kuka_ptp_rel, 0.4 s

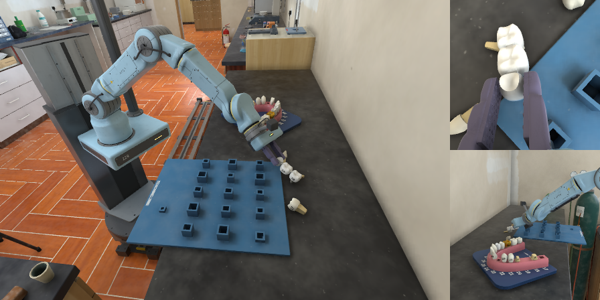R joints -17 50 -7 78 105 -18 99, 808 112 55, 78 -15 -60, -14 -99 6, 22. Torso joints 451. Camera 1017 -368 491, -51 61 -61, 79 61 -6

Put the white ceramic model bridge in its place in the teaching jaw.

PTP_REL {A1 -2.65, A2 -1.20, A3 -0.63, A4 2.35, A5 -0.16, A6 -1.28, A7 2.58}
GRIP(0.0)
